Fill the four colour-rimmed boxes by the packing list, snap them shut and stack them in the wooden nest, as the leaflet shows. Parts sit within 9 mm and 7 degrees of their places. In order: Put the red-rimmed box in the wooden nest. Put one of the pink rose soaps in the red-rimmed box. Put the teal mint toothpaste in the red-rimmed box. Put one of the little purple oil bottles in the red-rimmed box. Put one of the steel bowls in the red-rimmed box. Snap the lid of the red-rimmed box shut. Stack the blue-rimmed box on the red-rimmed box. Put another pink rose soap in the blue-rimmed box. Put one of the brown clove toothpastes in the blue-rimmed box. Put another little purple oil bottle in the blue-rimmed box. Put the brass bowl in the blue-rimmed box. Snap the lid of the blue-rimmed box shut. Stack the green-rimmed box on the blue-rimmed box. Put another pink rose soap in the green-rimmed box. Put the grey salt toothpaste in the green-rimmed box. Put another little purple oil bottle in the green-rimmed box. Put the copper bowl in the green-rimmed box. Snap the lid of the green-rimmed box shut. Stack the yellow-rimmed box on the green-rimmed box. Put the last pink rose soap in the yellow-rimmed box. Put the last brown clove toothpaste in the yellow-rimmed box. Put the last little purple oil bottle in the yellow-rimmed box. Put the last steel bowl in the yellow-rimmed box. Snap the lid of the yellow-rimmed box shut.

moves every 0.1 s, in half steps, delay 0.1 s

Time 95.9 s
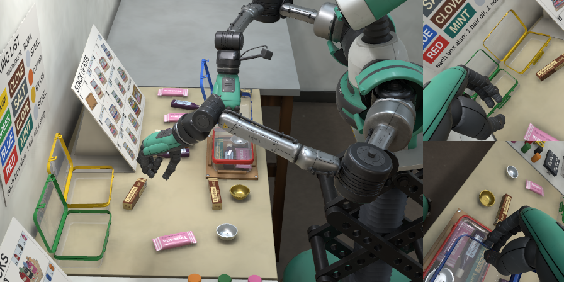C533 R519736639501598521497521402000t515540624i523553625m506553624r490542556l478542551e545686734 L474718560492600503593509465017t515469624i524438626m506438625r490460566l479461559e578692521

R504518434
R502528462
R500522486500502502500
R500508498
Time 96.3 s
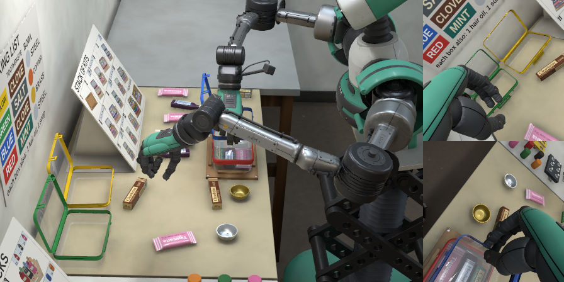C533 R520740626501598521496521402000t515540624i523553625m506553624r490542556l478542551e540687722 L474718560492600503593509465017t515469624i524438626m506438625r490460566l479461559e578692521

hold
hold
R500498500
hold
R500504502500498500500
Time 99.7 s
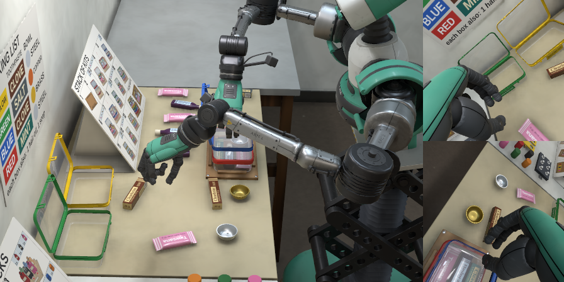C533 R519730627501598520488520403015t515532624i523562625m506562626r490541566l478540559e541681723 L475722560493600501600507496021t515471624i524435625m507435625r490460566l479461559e579692521

R476422556494526502500l501499501 L504524502500450498500
R469442576494526502500 L504528502500450496500t501503500i500497500m500497500
R465458588494526502500 L506526502500450496500i500498500m500498500
R461474594494526500500 L506526502500450498500t500503500i500497500m500497500
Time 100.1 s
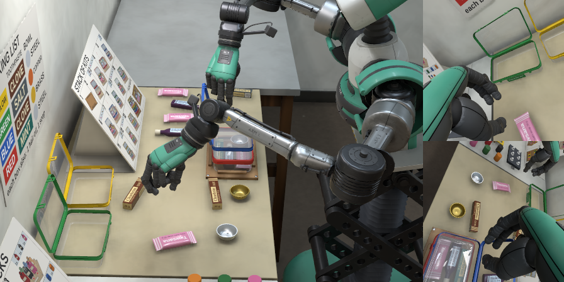C533 R515713638503599514469515406015t515532624i523562625m506562626r490541566l479539560e546675733 L476728560495600498594506533028t515474624i524432626m507432625r490460566l479461559e575693523

R461482596494526502500e544506562 L506526500500450498500t500502500e466500520
R461488596494526502500e546508560 L506526500500450496500t500503500i500498500m500498500
R461490596494524502500e546510554 L506524500500450498500
R461494596496524504500e544514548 L504526500500450498500t500503500i500497500m500497500
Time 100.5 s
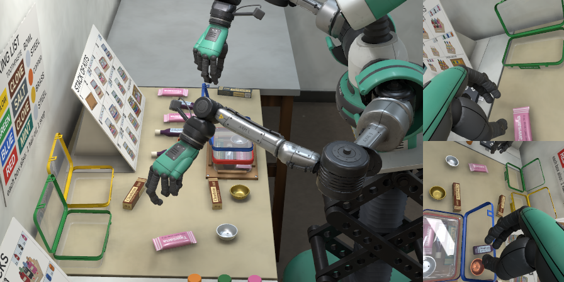C533 R506708658504600508451509413015t515532624i523562625m506562626r490541566l479539560e556677747 L478733560497600497575504566033t515477624i524429626m507429625r490460566l479461559e568694527

R461494596496526504500e544508542 L504526500502450498500i500498500m500498500
R461500596496526504500 L506528500502450498500t500503500i500497500m500497500
R461498596496526504500 L506524500500450498500
R461500596496526504500 L506526500500450498500t500503500i500497500m500497500
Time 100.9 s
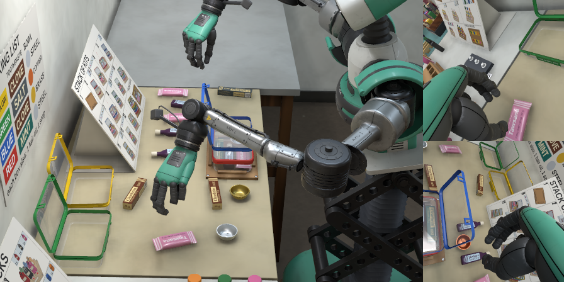C533 R497707679503600504435505424015t515532624i523562625m506562626r490541566l479539560e565680756 L479739560499600498546503589039t515480624i524426626m507426625r490460566l479461559e561696532

R461500596496526504500 L506526498502450498500
R461502596496524506500 L506526498502450498500t500503500i500497500m500497500
R461504596496524506500 L506526498500450500500e474506530
R461506596496526506500 L506524500500450500500t500503500i500498500m500498500e476492528
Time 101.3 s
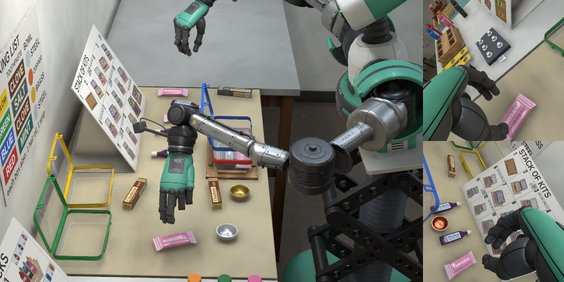C533 R488708699500600500422500438015t515532624i523562625m506562626r490541566l479539560e573683761 L480745560501600499509501600045t515483624i524423626m507423626r490460566l479461559e555700539

R461506596498526506500 L506522500502452500500e476482526
R465514592498526506500 L506520498502458500500t500502500i500498500m500498500e480482522
R467526584498524506500 L504516498502468500500e484488518
R476538562498522506500 L502508500500480500500e490494512
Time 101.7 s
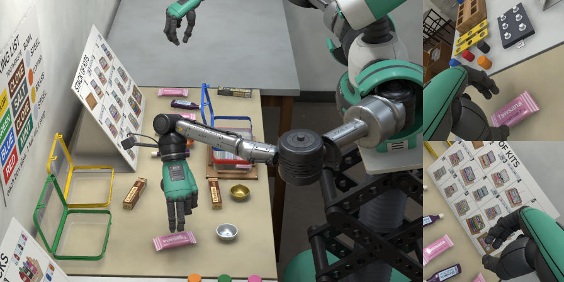C533 R479710720496600498411495454015t515532624i523562625m506562626r490541566l479539560e577685764 L481750560501600500475501597050t515486624i524421626m507421626r490460566l479461559e550697544

R488544532500518504500 L500504500500490500500e496498506
R496536510500510504500
R500516502500504502500
hold
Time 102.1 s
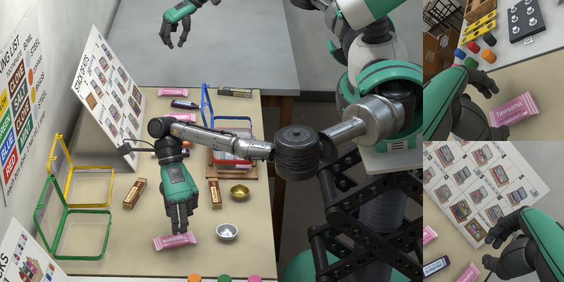C533 R475718729492600497406491466015t514532624i523562625m506562626r490541566l479539560e580687766 L481751560501600500465500594052t515486624i524420626m507420626r490460566l479461559e549697546

hold
hold
L502508496500508500500
L504518494500514502500
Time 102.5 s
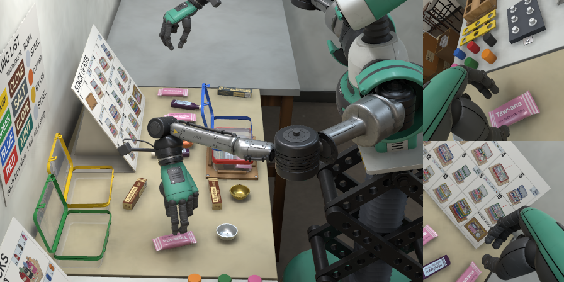C533 R476718729492600497406492466015t515532624i523562625m506562626r490541566l479539560e580687766 L481751560501600500466500594052t515486624i524420626m507420626r490460566l479461559e549697546

L504524496
L502524498
R500500500 L500530500
L500534500
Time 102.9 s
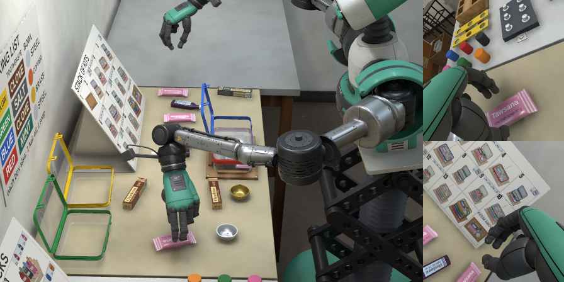C533 R476718728492600497406492466015t515532624i523562625m506562626r490541566l479539560e580687766 L482757559500600500471500596052t515486624i524420626m507420626r490460566l479461559e550698544

L500530500
L500524500t500497500i500503500m500503500
L502514500t500491500i500509500m500509500
L502508500t501498500i500501500m500501500
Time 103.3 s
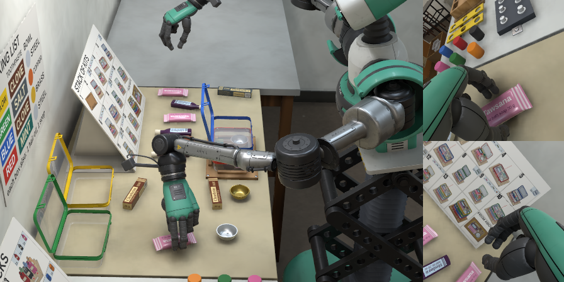C533 R475719728492600497406492466015t515532624i523562625m506562626r490541566l479539560e580687766 L481763559500600500471500596048t515485624i524422626m507421626r490460566l479461559e550701545

Lt501491499i500504499m500504499r500500499l500500499
Lt500501500i500505500m500505500r500500501l500500501
Lt500502500i500505500m500505500r500500501
Lt500495500i500501500m500501500r500499500l501500500
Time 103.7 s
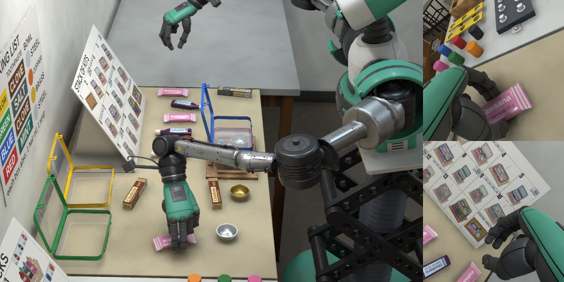C533 R476719728492600497406492466015t515532624i523562625m506562626r490541566l479539560e580687766 L482764559500600500471500596040t515481624i524427626m507427626r490460566l478461560e550702545

L500498500t501483497i499502499m499502498r500500497l501500497
L500484500t502476494i499506498m499506497
L500468500500502500500t502479495i499509498m499509497r500500497l501500497
L504450506500510500500i499513498m500512497r500500497l501500497
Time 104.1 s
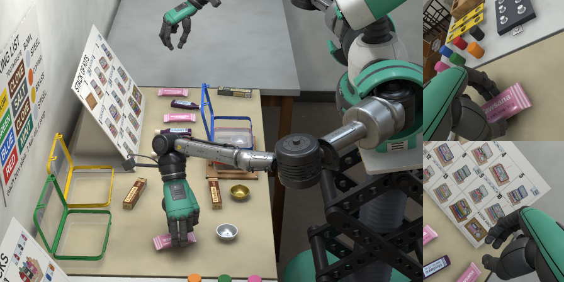C533 R475719728492600497406492466015t515532624i523562625m506562626r490541566l479539560e580687766 L482762559500600500471500596037t515477624i523425625m506425625r490460564l479461557e550701545

L512438514500520500500r500500497e512466480
L530444536500534498500i499512498r500500497l500500498e520454472
L550456560500544498500t501479495r500500497l500500498e524452470
L560468572502548498500e524460472
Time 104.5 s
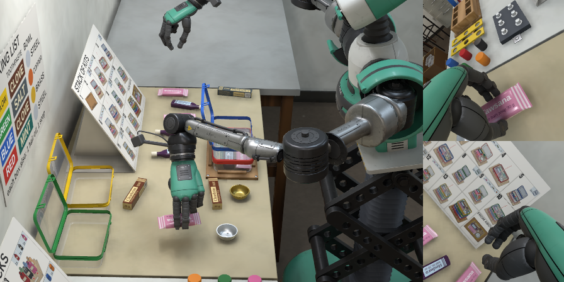C533 R475718728492600497406492466015t515532624i523562625m506562626r490541566l479539560e580687766 L486750564500600500490500600036t515478624i524427625m506427625r490460560l479461554e552694541

L562472572502550498500r500499498l500499498e522472476
L562476574502550498500e518484482
L559476576500550498500e512488488
L557476578500552498500r499499498l500499499e504488498
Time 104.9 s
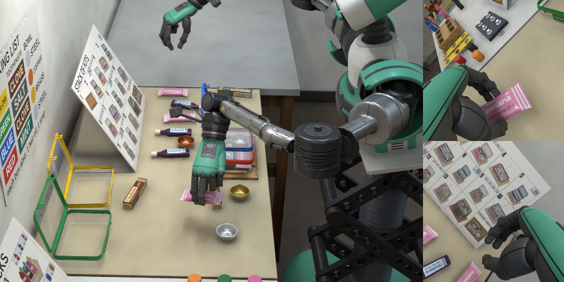C533 R475718728492600497406492466015t515532624i523562625m506562626r490541566l479539560e580688766 L500745579500600500527500596036t515478624i524427625m506427625r490459558l479460552e557688535

L553478582500552498500e498488502
L545478586502550498500e488486514
L541480588502550498500r500498499l500499500
L535478590502550498500
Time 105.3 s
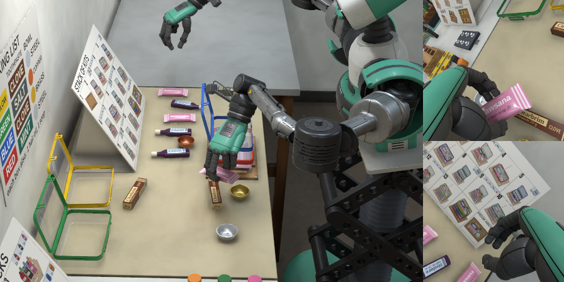C533 R476718728492600497406492466015t515532624i523562625m506562626r490541566l479539560e580687766 L511740597501600499561500579036t515478624i524427625m506427625r490458556l478459551e557685536

L529478592500550498500
L523480594500552500500
L517484596502552500500e470484544
L515484596502550500500e470484548
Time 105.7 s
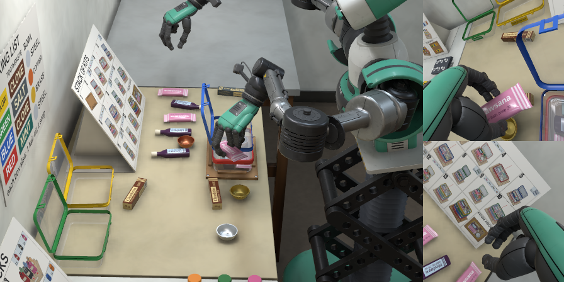C533 R476719729492600497406492466015t515532624i523562625m506562626r490541566l479539560e580687766 L517736616501600498586501551036t515478624i524427625m506427625r490457556l478458551e551683544

L513486594502550500500e472490550
L511490592502548500500e474494548
L511498584502544500500e478498544
L508514558502536500500e488504524
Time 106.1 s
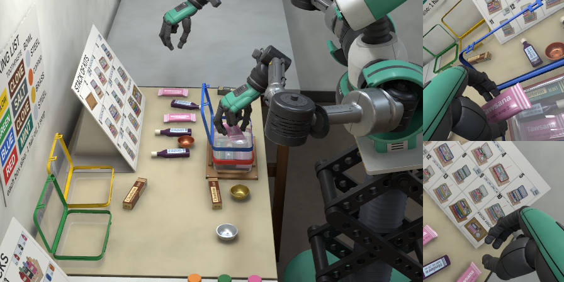C533 R476719729492600497406492466015t515532624i523562625m506562626r490541566l479539560e580688766 L519734636501600497599500517036t515478624i524427625m506427625r490457556l478458551e544681554

L504526530502528500500
L502522510502516500500
hold
hold
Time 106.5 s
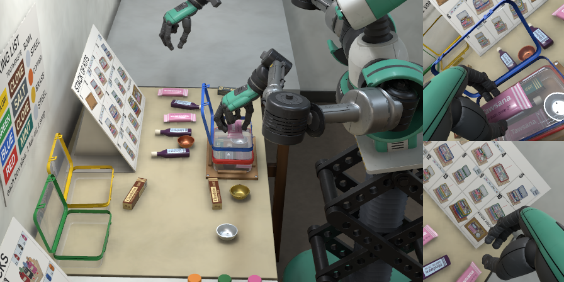C533 R476719728492600497406492466015t515532624i523562625m506562626r490541566l479539560e580687766 L520738643500600497600500499036t515478624i524427625m506427625r490457556l478458551e542682557

hold
L500514498498500500500
L500528496496502502500
L500534496
